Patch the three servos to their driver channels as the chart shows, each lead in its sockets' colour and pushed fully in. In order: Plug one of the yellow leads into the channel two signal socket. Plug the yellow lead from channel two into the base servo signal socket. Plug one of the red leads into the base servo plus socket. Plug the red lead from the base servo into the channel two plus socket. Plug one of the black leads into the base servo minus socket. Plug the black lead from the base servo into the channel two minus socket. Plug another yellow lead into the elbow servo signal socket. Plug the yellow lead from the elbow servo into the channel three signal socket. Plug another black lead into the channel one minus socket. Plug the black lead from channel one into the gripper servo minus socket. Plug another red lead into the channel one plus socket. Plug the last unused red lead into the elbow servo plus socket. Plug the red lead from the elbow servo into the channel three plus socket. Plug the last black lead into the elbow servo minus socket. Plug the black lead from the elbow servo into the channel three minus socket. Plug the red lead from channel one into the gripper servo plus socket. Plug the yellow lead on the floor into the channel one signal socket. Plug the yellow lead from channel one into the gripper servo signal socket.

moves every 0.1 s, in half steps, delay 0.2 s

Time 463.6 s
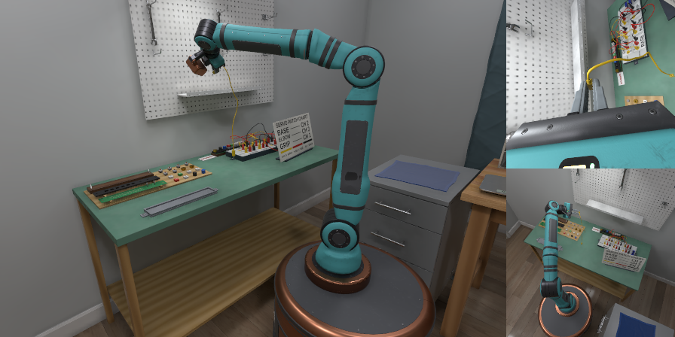C520 R458505588499553585557570457010

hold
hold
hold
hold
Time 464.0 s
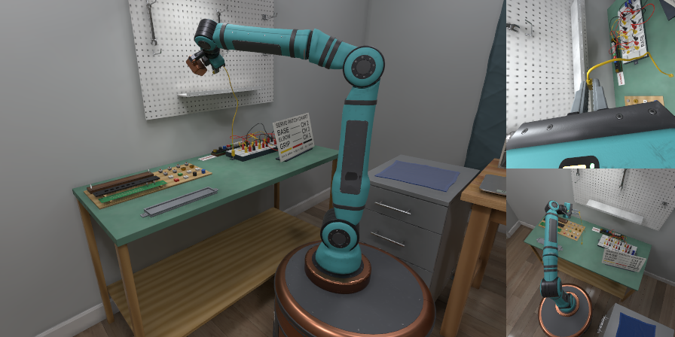C520 R458505588499553585557570457010

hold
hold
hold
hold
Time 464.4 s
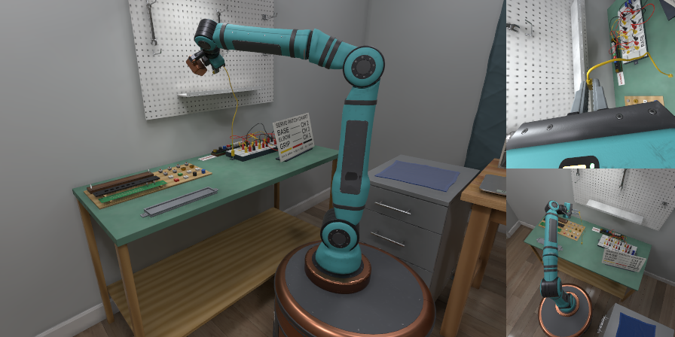C520 R458505588499553585557570457010

R493490487501498502500
R481488474501494502500
R462500451500488500500
R448524434498482494500
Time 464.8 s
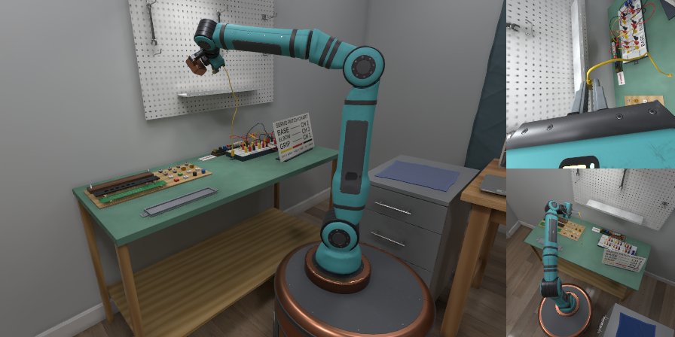C520 R457504587497553585557570458010

R435548419499476488500
R432568413501474483500
R442588416500472477500
R460606426500474473500
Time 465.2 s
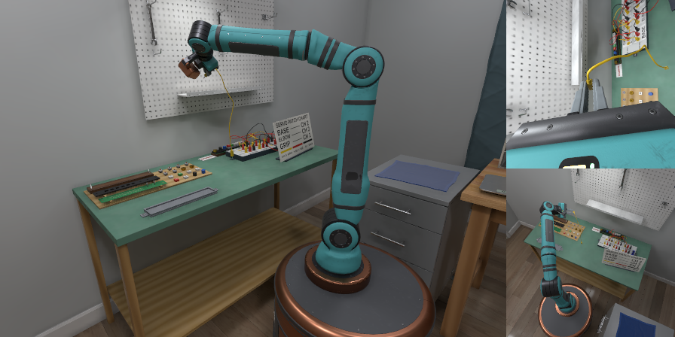C520 R447510576491553584565567465010

R490620448498478470500
R518626469499482470500
R546626493498488469500
R562622512499492469500
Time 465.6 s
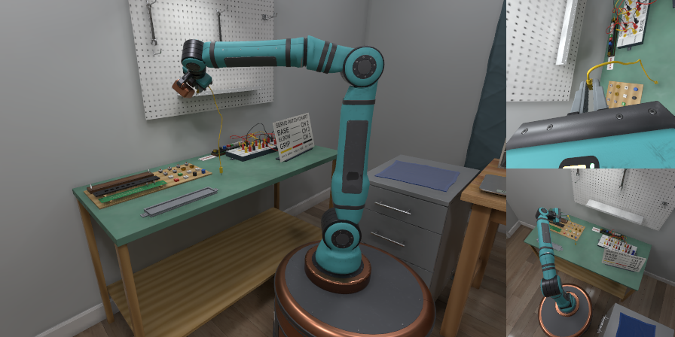C520 R443528566488555583579556474010

R570618535498496471500
R569612552499500471500
R563604573497504472500
R556596585498508474500
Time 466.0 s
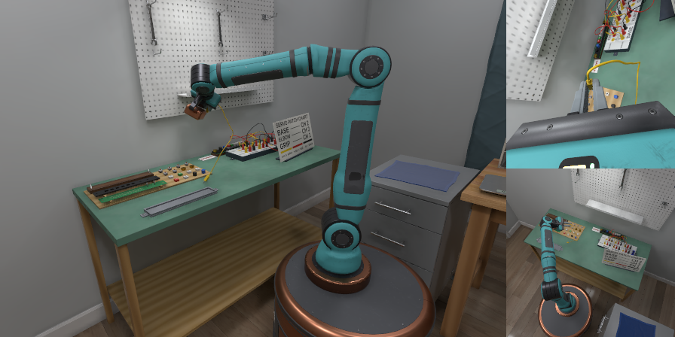C520 R453548570495556583588542477010

R547586600496510476500
R540578610497512478500
R531570618497514480500
R526562623497514482500
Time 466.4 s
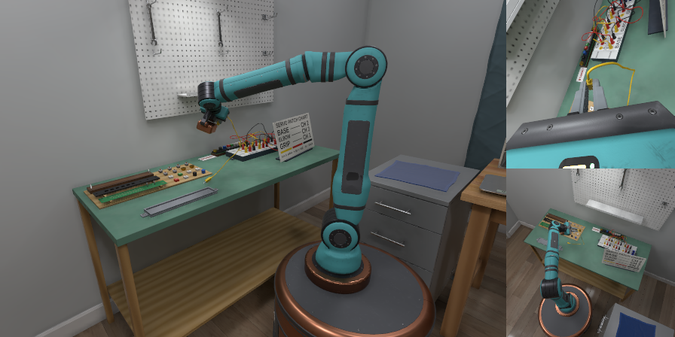C520 R460563585506558582592529472010

R524558627497514484500
R521554630497514484500
R521554630497514486500
R519552629495514487500
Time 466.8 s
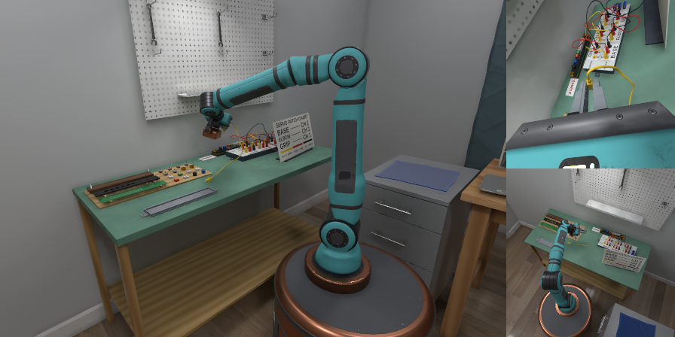C520 R464573605518558579592520465010

R522552629496516489500
R522552629496518491500
R523550629497518493500
R527550629497520495500
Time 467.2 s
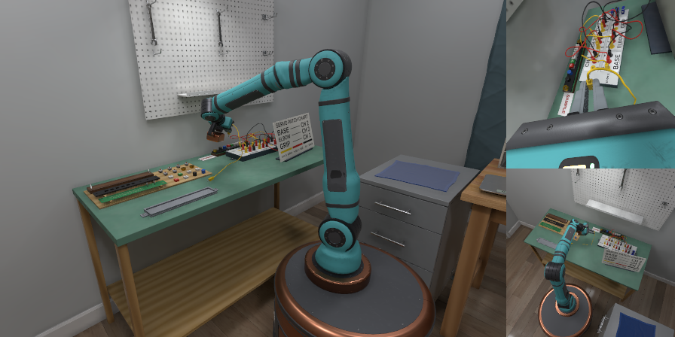C520 R467582626529559576589512457010

R534548626498520496500
R540552617498520496500
R534564589496514493500
R523578554492508491500
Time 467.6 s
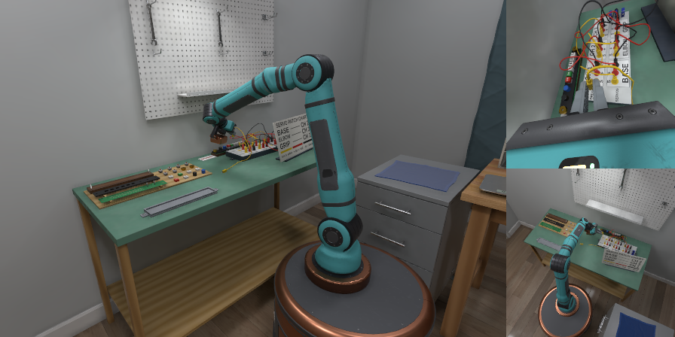C520 R472590646539559571584509447010

R511578524491504489500
R504568507492502491500
R501546502
R502526499498500497500
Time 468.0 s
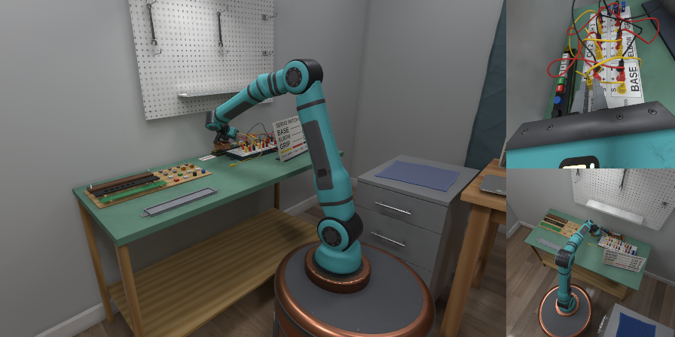C520 R475603653544560567582502443010

hold
hold
hold
hold
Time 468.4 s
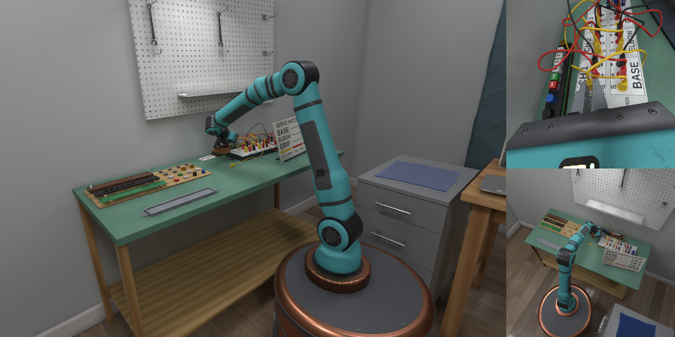C520 R475606653545560566582500443010

hold
hold
R500498500
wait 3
R503498501498500501490
R507498503
R511500505
